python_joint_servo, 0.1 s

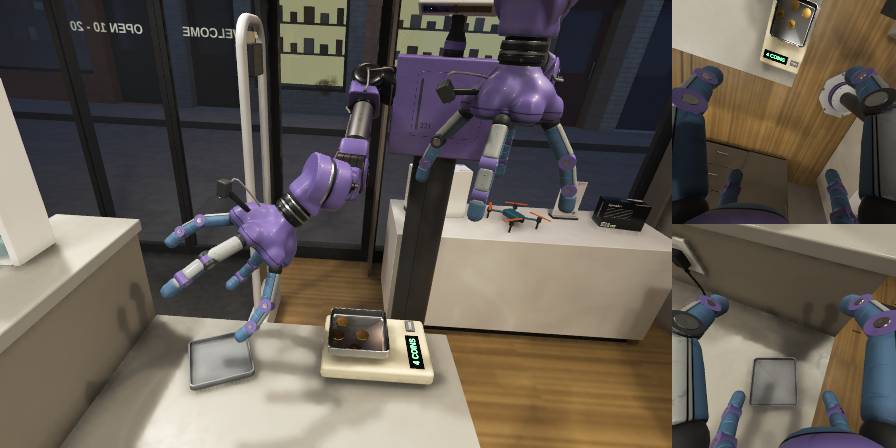R joints 53 2 58 -11 -99 -140, 839 -459 158, 37 -68 -63, -84 5 -55, 186, tips 0 -103 179, 103 0 179, 0 103 179, -103 0 179. L joints 96 -21 18 121 149 -151, 737 -10 346, 0 0 -100, -36 -93 0, 195, tips 0 110 179, 110 0 179, 0 -110 179, -110 0 179. Camera 1320 -184 544, -89 -11 -45, -14 99 4
right.servo_j([0.921, 0.033, 1.011, -0.193, -1.726, -2.440])
right.gripper.move(0.186)
right.move_thumb(0.000, -0.103, 0.179)
right.move_index(0.103, 0.000, 0.179)
right.move_middle(0.000, 0.103, 0.179)
right.move_ring(-0.103, 0.000, 0.179)
left.servo_j([1.676, -0.359, 0.306, 2.116, 2.603, -2.634])
left.gripper.move(0.195)
left.move_thumb(0.000, 0.110, 0.179)
left.move_index(0.110, 0.000, 0.179)
left.move_middle(0.000, -0.110, 0.179)
left.move_ring(-0.110, 0.000, 0.179)

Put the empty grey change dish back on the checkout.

right.servo_j([0.922, 0.029, 1.013, -0.194, -1.734, -2.436])
right.move_thumb(0.000, -0.102, 0.179)
right.move_ring(-0.103, 0.001, 0.179)
left.servo_j([1.676, -0.360, 0.307, 2.116, 2.603, -2.634])
